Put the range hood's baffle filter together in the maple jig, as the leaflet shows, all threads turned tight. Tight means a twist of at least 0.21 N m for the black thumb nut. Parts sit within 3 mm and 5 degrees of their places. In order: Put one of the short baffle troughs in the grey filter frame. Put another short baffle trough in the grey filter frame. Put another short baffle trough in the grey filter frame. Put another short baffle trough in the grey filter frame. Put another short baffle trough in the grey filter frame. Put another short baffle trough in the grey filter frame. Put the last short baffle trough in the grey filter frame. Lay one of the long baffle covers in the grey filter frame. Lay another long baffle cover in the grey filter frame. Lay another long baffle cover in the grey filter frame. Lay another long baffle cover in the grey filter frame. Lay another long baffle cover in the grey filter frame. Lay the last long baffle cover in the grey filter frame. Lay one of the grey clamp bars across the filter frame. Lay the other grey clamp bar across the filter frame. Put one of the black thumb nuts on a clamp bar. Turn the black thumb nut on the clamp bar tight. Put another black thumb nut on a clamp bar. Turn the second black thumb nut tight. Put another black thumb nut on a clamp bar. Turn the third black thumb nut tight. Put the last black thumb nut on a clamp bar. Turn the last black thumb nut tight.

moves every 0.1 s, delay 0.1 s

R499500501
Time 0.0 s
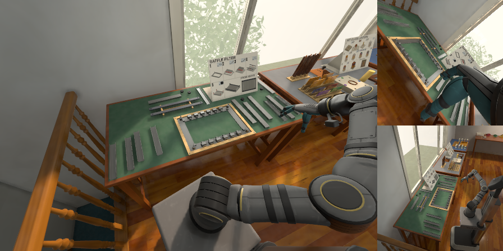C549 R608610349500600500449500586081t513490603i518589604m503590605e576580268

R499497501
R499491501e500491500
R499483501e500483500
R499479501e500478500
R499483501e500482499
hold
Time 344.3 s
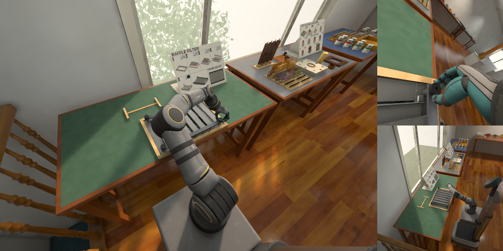C549 R548651391500600499599500483019t507524604i520556605m506554605e486585326

Rm500498499
hold
Rt509505499
hold
Ri500497499
hold
R500499504501509500500
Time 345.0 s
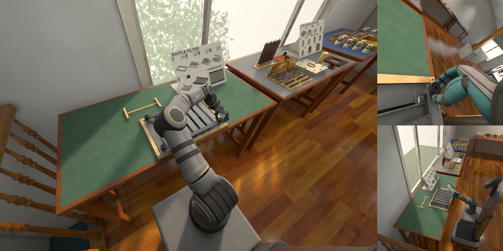C549 R547651391500600499597500475017t507524604i520556605m506553604e486586328

R500499504501519500500
R500499505501524500500
R500499504500523500500t507505500
R500499503500518500500t500503500i500499500m500499500
R500499502500512500500t497501500i500501500
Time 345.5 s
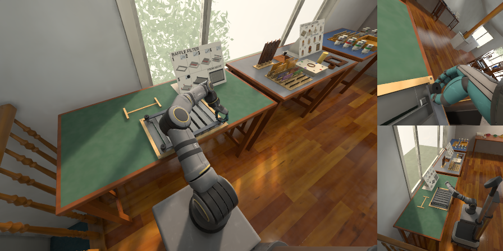C549 R547651392500600499589500454020t511523604i520556605m506554605e490590331

Rt497500499m500500499
Rt499499499i500502500m500501499
R500500501t500498499i500503500m500501499
R500500501500501499500t500495500i500505500m500504500
Rt502494500i500505500m500508500
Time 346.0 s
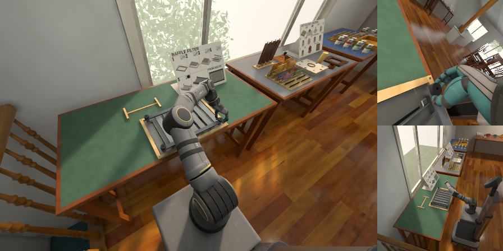C549 R547651392500600499585500447024t507521603i520559605m506557604e492591333

Rt504495501i500503500
Rt504497501m500504501
R501499500500499500500
R501499501500496501500
R501499501500489501500t501500500
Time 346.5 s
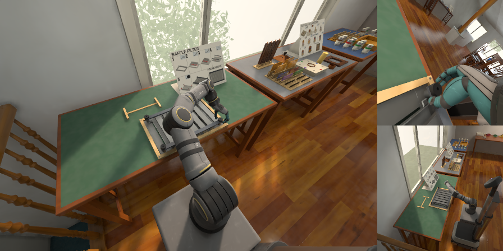C549 R547651392500600499585499447036t512515605i520563605m506564605e492591333

R500499501500479500500
R500500500500466500500
R500499501500454500500
R500500500500445500500
R500500500500441500500
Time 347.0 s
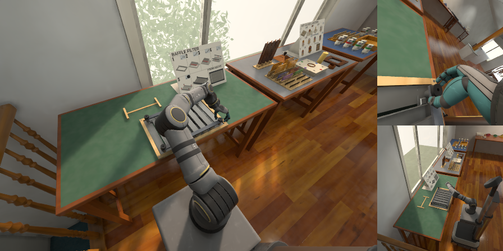C549 R548651393500600500599500483036t512515604i520563605m506564606e487586328

R499500499500439500500
R499500500500439500500
R499500500501444500500
R499500500501451500500t500502500i500499500m500498500
R499499501501463499500t500505500i500495500m500494500
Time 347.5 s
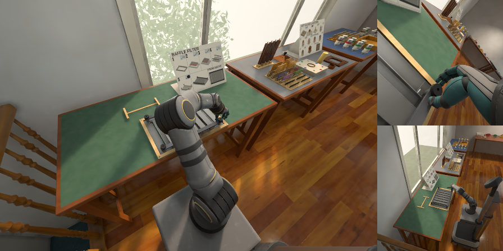C549 R547652392499600499577501564035t512516604i520563605m506563606e497564315

R499498501501474499500
R499498501501484500500t500505500i500495500m500494500
R500498501t500504500i500496500m500494500
Rt500504500i500496500m500494500
Rt500499500i500496500m500499499
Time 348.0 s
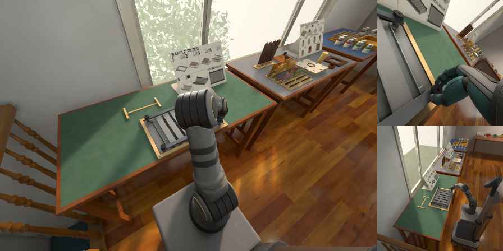C549 R547651392500600500560500580023t512521605i520556605m506556606e506559313

R500499500500500500500i500495500
Ri500495500
R500500500t501507499i499499500m500496499
Rt501512497i499497498m499493498
Rt501519495i498493497m499490497
R500500500500501500500t502526491i498488496m499487495
R500500500500510500500i498488496
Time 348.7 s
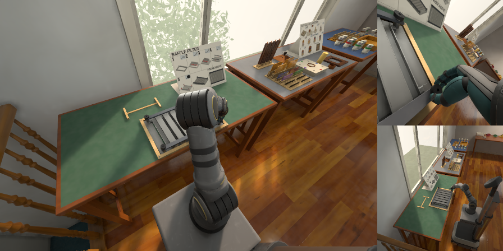C549 R547651393500600500559500581019t513522604i520553605m505555605e506559312

R501500500499521500500m500487495
R501500500500531500500
R501500500500535499500t503528489i498487495m499484493
R501500500500528499500t505531487i498486495m498482492
R501500499500518499500t508534484i497486494m498480490
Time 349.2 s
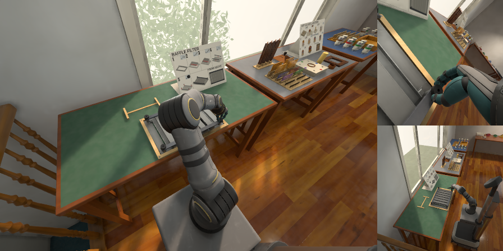C549 R547651393500600499581501559018t509523604i520551605m506555605e496565315

Rt509534484
hold
Rt511534484
hold
R501500499500501500500
R501500499500510500500
